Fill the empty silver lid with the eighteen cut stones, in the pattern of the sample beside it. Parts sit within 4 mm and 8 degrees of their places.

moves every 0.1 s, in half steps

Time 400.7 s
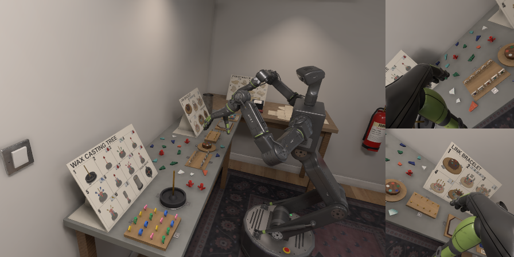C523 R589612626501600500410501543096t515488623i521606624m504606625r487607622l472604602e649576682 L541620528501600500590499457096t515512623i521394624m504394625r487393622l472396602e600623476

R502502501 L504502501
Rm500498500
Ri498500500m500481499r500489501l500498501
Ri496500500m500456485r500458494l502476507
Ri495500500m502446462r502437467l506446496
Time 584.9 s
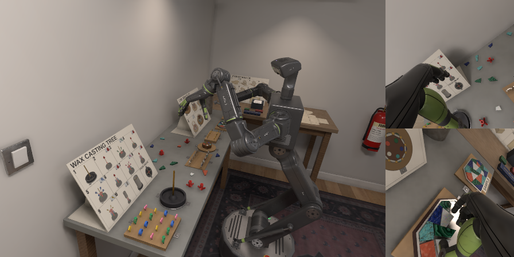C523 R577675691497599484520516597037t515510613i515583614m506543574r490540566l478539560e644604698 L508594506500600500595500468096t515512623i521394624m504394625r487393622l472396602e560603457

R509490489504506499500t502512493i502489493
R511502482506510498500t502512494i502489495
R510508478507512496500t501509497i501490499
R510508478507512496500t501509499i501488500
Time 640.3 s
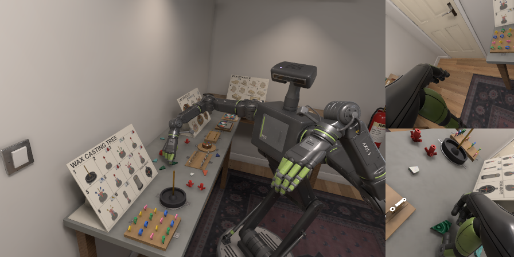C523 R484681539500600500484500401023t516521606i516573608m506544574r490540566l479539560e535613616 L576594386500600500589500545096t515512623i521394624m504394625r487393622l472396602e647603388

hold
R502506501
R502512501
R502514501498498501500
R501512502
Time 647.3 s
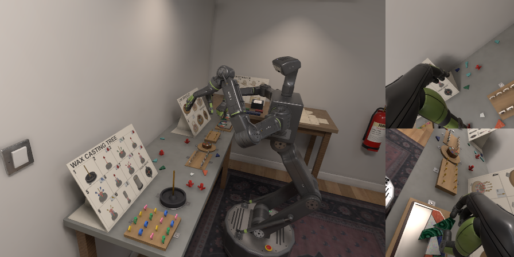C523 R572666686500600500445500416015t517526607i517566608m506545563r490543556l478541551e656610717 L516594526500600500595500468096t515512623i521394624m504394625r487393622l472396602e567604477

Rt500506497i502492496
hold
hold
Ri501491496
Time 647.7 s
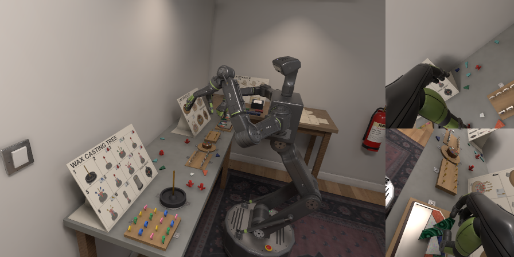C523 R572666686500600500445500416014t517526607i518566608m506545563r490543556l478541551e656610717 L516594526500600500595500468096t515512623i521394624m504394625r487393622l472396602e567604477

R505502494499498498500
R513502482497490497500
R524506468496482493500
R530518458494474487500
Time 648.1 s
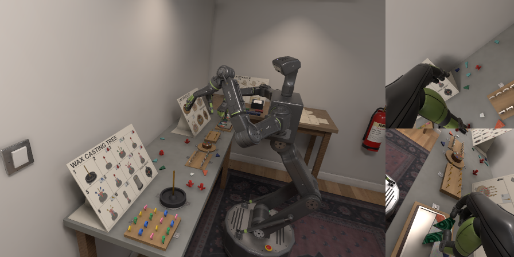C523 R575666682503600498452500412015t518526607i517566608m506545563r490543556l478541551e655611717 L516594526500600500595500468096t515512623i521394624m504394625r487393622l472396602e567604477

R528532459493470483500
R516540477494476487500
R504536493498486492500
R502520499499494496500
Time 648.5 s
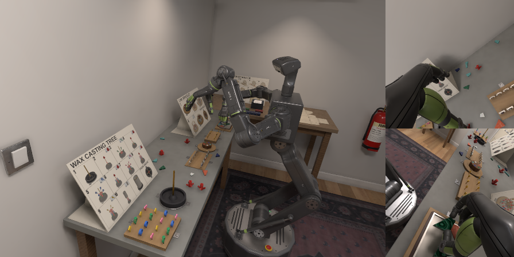C523 R578673677513599496468500405015t518526607i517566608m506545563r490543556l478541551e649614716 L516594526500600500595500468096t515512623i521394624m504394625r487393622l472396602e567604477

hold
hold
hold
R502504499499500498500
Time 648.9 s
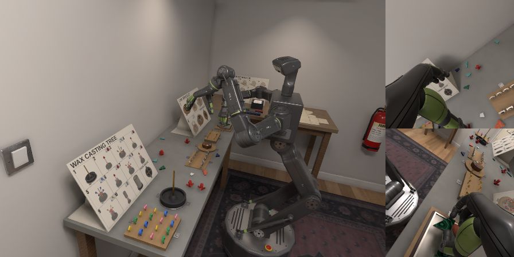C523 R579674677514599496468500405015t518526607i517566608m506545563r490543556l478541551e648614716 L517594526500600500595500468096t515512623i521394624m504394625r487393622l472396602e568604477

R499508498498496494500
R499510498498494492500
R499510498
R502510499
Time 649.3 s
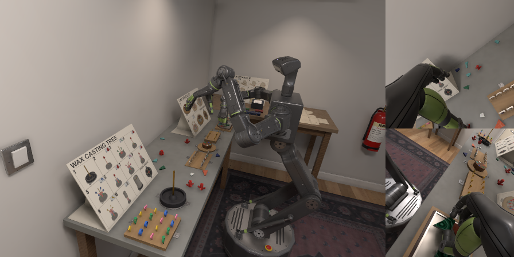C523 R579675677518598495471500404015t518526607i517566608m506545563r490543556l478541551e645616716 L516594526500600500595500468096t515512623i521394624m504394625r487393622l472396602e567604477

R502510499
R502510499
R498506501
R496504501
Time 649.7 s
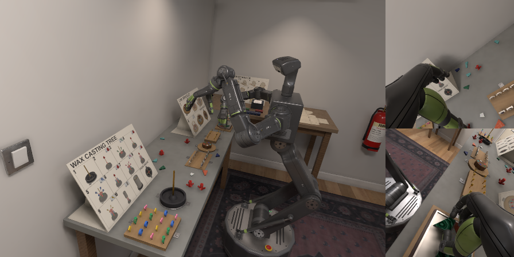C523 R578677677518598495471500404015t518526607i517566608m506545563r490543556l478541551e645616716 L516594526500600500595500468096t515512623i521394624m504394625r487393622l472396602e568604477

R496502501
R498502501
hold
hold
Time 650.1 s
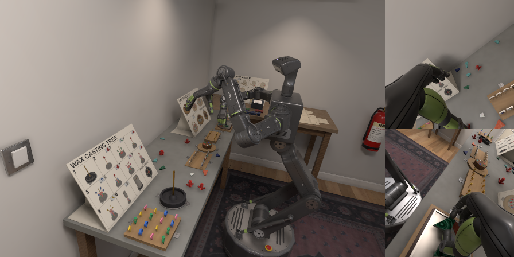C523 R577677677518598495471500404015t518526607i517566608m506545563r490543556l478541551e644616716 L516594526500600500595500468096t515512623i521394624m504394625r487393622l472396602e567604477

Rt499504498i501494498
Rt500501499i500498499
Rt500499500i500501500
Rt500496501i500504500
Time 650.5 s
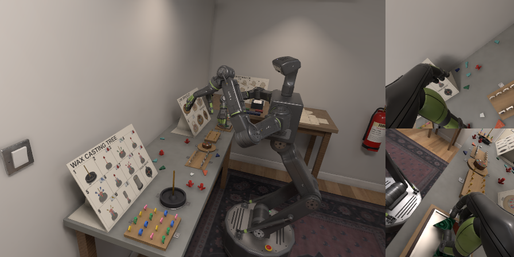C523 R577677677518598495471500404015t518526607i517567608m506545563r490543556l478541551e644616716 L516594526500600500595500468096t515512623i521394624m504394625r487393622l472396602e567604477

hold
Rt500499500m500499504r500499504l500500502
Ri500501499m500498507l500499503
Rm500498507r500497504l501497504
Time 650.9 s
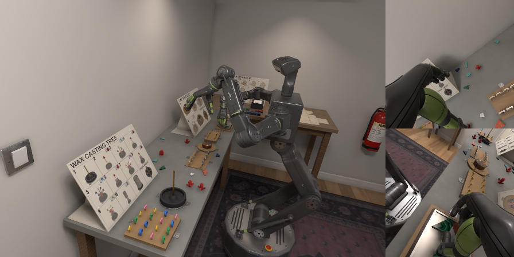C523 R577677677518598495471500404019t517523607i517570608m506544567r490542559l478541553e644616716 L516594526500600500595500468096t515512623i521394624m504394625r487393622l472396602e567604477

Rt499500499m500500506r500499505l500498505
Rm500501504r500499505l500500503
Rr500500504l500501503
R500498500500502500500l501500502
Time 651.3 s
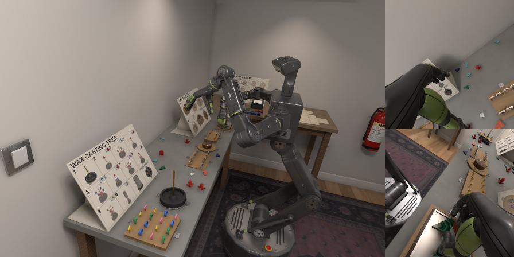C523 R577677677518598495471500404019t517523606i517571608m506544573r490540565l478540558e644616716 L516594526500600500595500468096t515512623i521394624m504394625r487393622l472396602e567604477

R500490500498508501500m500500501r500500501
R502480499498516501500t500501500r500500501
R502474501499530498500t501506498i501494498m500500499r500500499
R502470506499544498500t501503500i500498500m500500501r500500501
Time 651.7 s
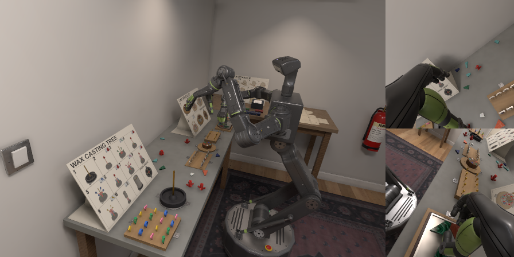C523 R577673677518598492458500409016t517525606i518569607m506544574r490540566l479539559e648615716 L516594526500600500595500468096t515512623i521394624m504394625r487393622l472396602e567604477

R503466510498554499500t501508498i501492498m500500499r500500499l500500499
R503466516497558497500t500499501i499501501m500500501r500500501l500500501
R500478529497560497500t500505499i501494498m500500498r500500499l500500499
R497492538496560499500t499497501i499503501m500500501r500500501l500500501
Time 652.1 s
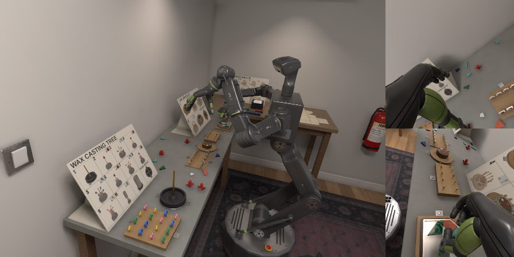C523 R577666680515598484424500435010t517529606i518565607m506544574r490540566l479539559e660610717 L517594526500600500595500468096t515512623i521394624m504394625r487393622l472396602e568604477

R498500538496554499500t500497501
R499502532498546499500
R500502523498534501500i500501501
R502502514498522501500
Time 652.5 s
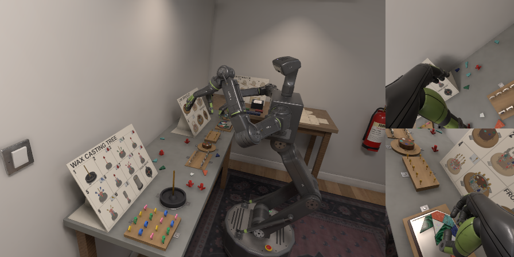C523 R576666687508597477406500466014t517527607i517567607m506544575r490540566l479539560e668608717 L516594526500600500595500468096t515512623i521394624m504394625r487393622l472396602e567604477

R502502508500510500500
hold
hold
hold
B501502504
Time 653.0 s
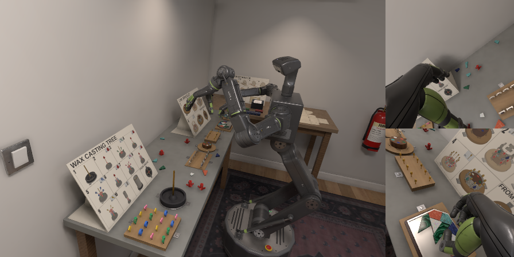C523 R576666688507597477405500470014t517526607i517567608m506544575r490540566l479539560e669608717 L516594526500600500595500468096t515512623i521394624m504394625r487393622l472396602e567604477

B502508515
B504517529
B506525542
B507532554
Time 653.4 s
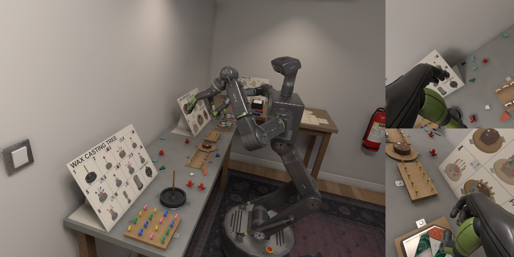C523 R565666677509597477407499462014t517526607i517567608m506544575r490540566l479539560e654608712 L519593511500600499597500476096t515512623i521394624m504394625r487393622l472396602e573604465

B508537563
B509541569
B509543571
B509542570
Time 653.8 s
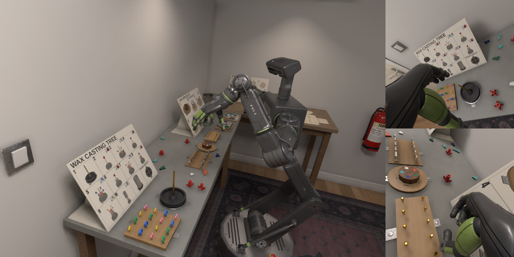C523 R537667641514597480417500444014t517526607i517567608m506544575r490540566l479539560e619608695 L526594469500600500600500496096t515512623i521394624m504394625r487393622l472396602e591604435

B508539568
B507536563
B506530553
B505523541
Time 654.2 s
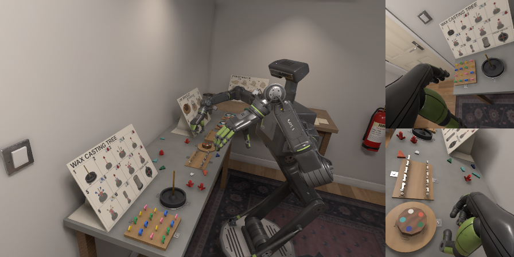C523 R522666604517597483429500429014t517526607i517567608m506544575r490540566l479539560e591608673 L544594432500600500599500515096t515512623i521394624m504394625r487393622l472396602e612604413

B504516528
B502508513
hold
hold
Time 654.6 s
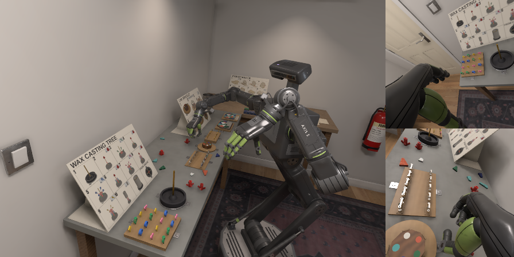C523 R518666593518597484433500426014t517526607i517567608m506544575r490540566l479539560e584608665 L549594423500600500598500521096t515512623i521394624m504394625r487393622l472396602e618603407

R501502502
hold
hold
hold
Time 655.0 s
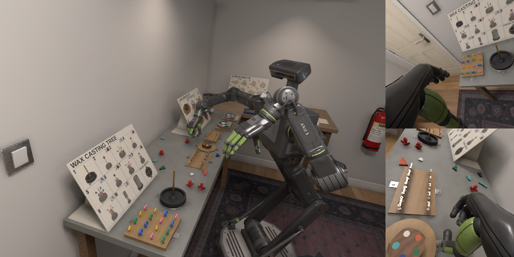C523 R518666594518597484433500426014t517526607i517567608m506544575r490540566l479539560e583608666 L549594424500600500598500520096t515512623i521394624m504394625r487393622l472396602e618604408

hold
hold
R495502506500510500500
R488502508500522500500
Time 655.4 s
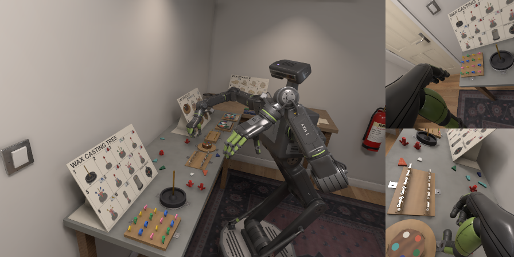C523 R517666594517597483431500428014t517526607i517567608m506544575r490540566l479539560e584608666 L549594424500600500598500520096t515512623i521394624m504394625r487393622l472396602e618604407

R482502509500536500500
R475500514500548500500
R470500517498556501500
R468502518498562501500
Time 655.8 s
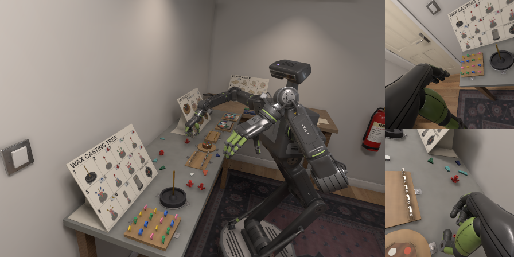C523 R511666597511597478411500455014t517526607i517567608m506544575r490540566l479539560e585608666 L549594424500600500598500520096t515512623i521394624m504394625r487393622l472396602e618604407

R468502518500564500500
R465500516500564500500
R463500517500566500500
R465500516500566500500
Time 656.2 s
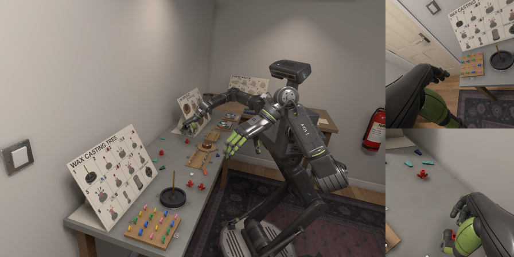C523 R503666601500597476400501502014t517526607i517567608m506544575r490540566l479539560e582609665 L549594424500600500598500520096t515512623i521394624m504394625r487393622l472396602e618604407

R465500516501566502500
R465502516501566502500
R465502516500564500500e450508473
R465502516499564498500
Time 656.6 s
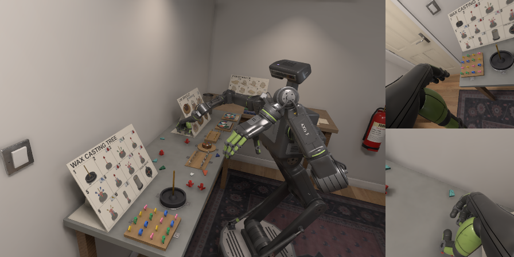C523 R494666604488597479413500550014t517526607i517567608m506544575r490540566l479539560e573612660 L549594424500600500598500520096t515512623i521394624m504394625r487393622l472396602e618604407

R465500516500564500500
R467502514500566500500
R467502514500564500500
R465502514500564500500
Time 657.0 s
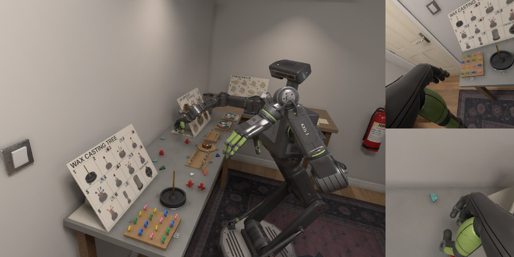C523 R486666608479597487447500585014t517526607i517567608m506544575r490540566l479539560e561616650 L549594424500600500598500520096t515512623i521394624m504394625r487393622l472396602e618604407

R465502514499564498500
R457504519499560498500e446502436
R430510531500536500500
R406518542501512502500
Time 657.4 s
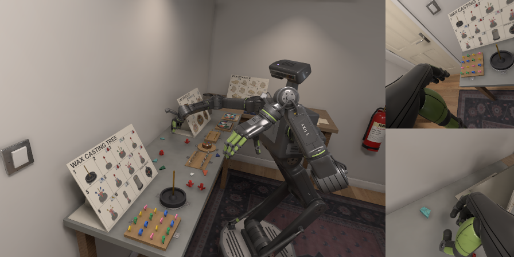C523 R474667613476597496485500599014t517526607i517567608m506544575r490540566l479539560e550618637 L549594424500600500598500520096t515512623i521394624m504394625r487393622l472396602e618604407

R417542538
R444562529
R471562517
R491546507
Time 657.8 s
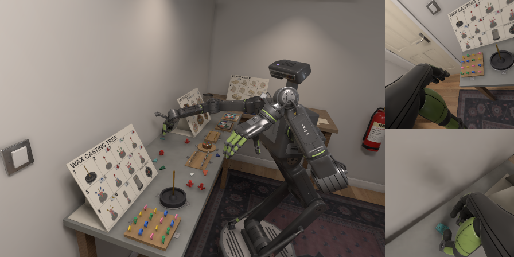C523 R460678619476597497486500599014t517526607i517567608m506544575r490540566l479539560e545622628 L549594424500600500598500520096t515512623i521394624m504394625r487393622l472396602e618604407

R500526500
R502510501500500500500
R501502502
hold
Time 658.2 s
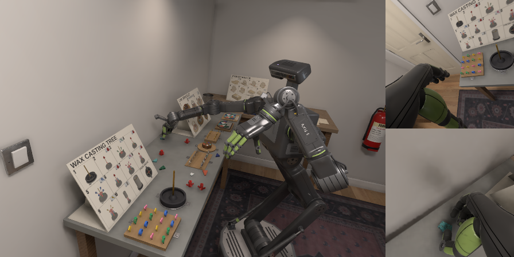C523 R460681619476597497486500599014t517526607i517567608m506544575r490540566l479539560e545623627 L549594424500600500598500520096t515512623i521394624m504394625r487393622l472396602e618604407

hold
R501504498
R501508496500502500500
R499512496
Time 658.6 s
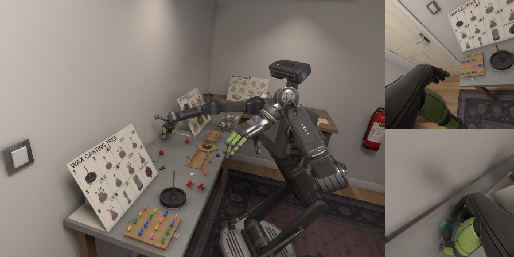C523 R460682619476597497487500599014t517526607i517567608m506544575r490540566l479539560e545624626 L549594424500600500598500520096t515512623i521394624m504394625r487393622l472396602e618604407

R499512498
R502512499
R502512501
R502514501
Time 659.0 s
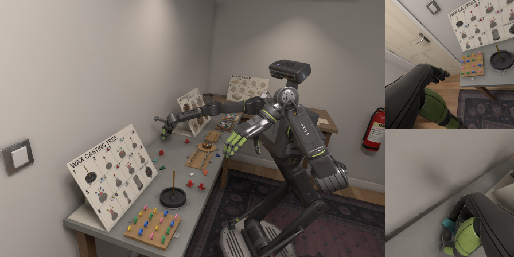C523 R460684618476597497487500599014t517526607i517567608m506544575r490540566l479539560e544625625 L549594424500600500598500520096t515512623i521394624m504394625r487393622l472396602e618604407

R502514501
R501512502
R502502501
hold
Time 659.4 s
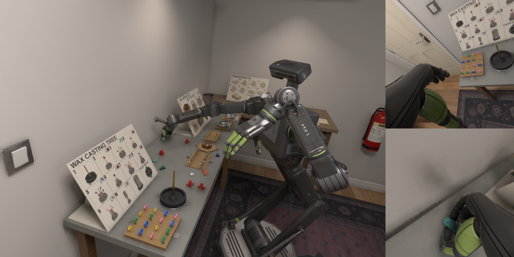C523 R460685618476597497487500599014t517526606i517567608m506544575r490540566l479539560e544625624 L549594424500600500598500520096t515512623i521394624m504394625r487393622l472396602e618604407

R501502502
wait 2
Rt500501500
hold
R501498502501498502500
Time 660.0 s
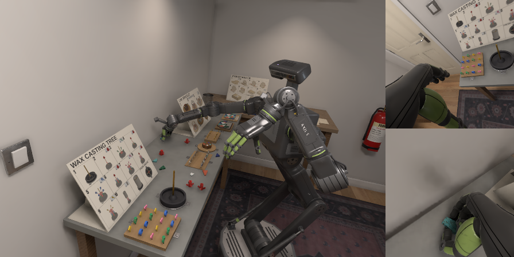C523 R460685618476597497487500599013t517527606i517567608m506544575r490540566l479539560e544625624 L549594424500600500598500520096t515512623i521394624m504394625r487393622l472396602e618604407

R501496502501494502500t500504500i500496500
R501496504t500505500i500495500
R501498502500498500500i500495500
Ri501495500
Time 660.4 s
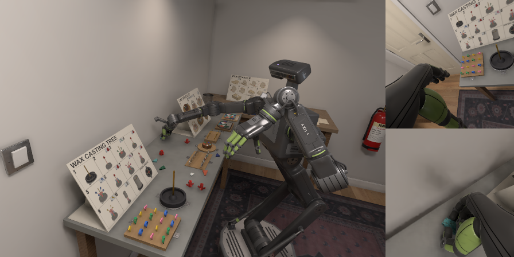C523 R459684619476597496484500599007t517531607i518562608m506544575r490540566l479539560e545625626 L549594424500600500598500520096t515512623i521394624m504394625r487393622l472396602e618604407

Ri501495500
Rt500498499i500498499m500500499r500500499
Rt500501498i500498498m500500497r500500497l500500498
Rl501500497
